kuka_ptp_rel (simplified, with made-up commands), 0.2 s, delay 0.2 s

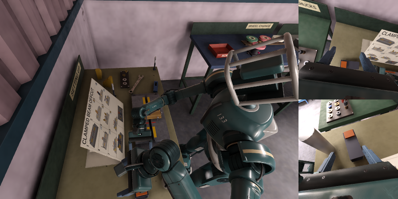R joints 57 0 -51 78 -99 76 -42, 447 171 152, -18 75 -63, 98 21 -2, 85. L joints 113 65 -81 110 -101 96 55, 489 336 359, 56 14 -82, 24 -97 0, 74. Torso joints 467. Base. Camera 413 457 896, 3 -66 -75, -99 -11 5

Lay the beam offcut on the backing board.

R: PTP_REL {A1 1.05, A2 -4.11, A3 -1.36, A4 -7.13, A5 -0.01, A6 -1.03, A7 -4.47}
